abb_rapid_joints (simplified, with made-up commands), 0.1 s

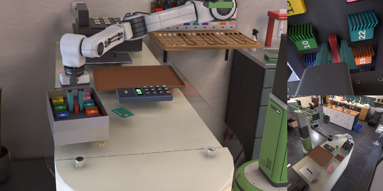R joints 3 76 -82 66 74 -91 144, 939 260 1075, 0 0 -100, -99 -13 0, 24. Torso joints 585. Base. Camera 964 1565 1660, -19 -90 -38, -98 19 3
MoveAbsJ [3.0,76.3,-82.3,65.6,74.3,-91.2,144.2], v10, fine, tool0;
g_MoveTo 23.7;
Set_torso [585.2];
Set_base [0.0,0.0,0.0];

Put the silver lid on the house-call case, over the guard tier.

MoveAbsJ [3.0,76.5,-82.0,65.8,74.4,-91.6,144.3], v20, fine, tool0;
Set_base [0.1,-0.2,0.0];
